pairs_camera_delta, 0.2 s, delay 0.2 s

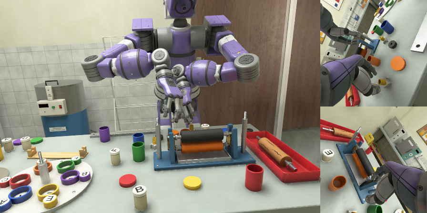R 36 36 772, -17 97 18, 49 24 -84, 48, tips 15 15 124, 23 78 126, 7 79 126, -10 40 66. L 133 56 939, 43 89 17, 30 -32 90, 32, tips 15 -23 124, 24 -70 125, 6 -70 125, -10 -41 66. Base. Camera 1190, -5 -96 -28

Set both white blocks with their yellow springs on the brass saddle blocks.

R: position x=-43 y=+27 z=+38 rotation rx=-4.1 ry=-15.1 rz=+2.5 grip=-1 thumb thumb_x=+0 thumb_y=-1 thumb_z=+0 index index_x=+0 index_y=+0 index_z=+0 ring ring_x=+0 ring_y=+0 ring_z=+0 | L: position x=+0 y=+2 z=+1 rotation rx=+0.1 ry=+0.3 rz=-0.2 grip=+1 thumb thumb_x=+0 thumb_y=+0 thumb_z=+0 index index_x=+0 index_y=+0 index_z=+0 middle middle_x=+0 middle_y=+0 middle_z=+0 ring ring_x=+0 ring_y=+0 ring_z=+0 | base forward=+0 left=+0 turn_left=+0.0
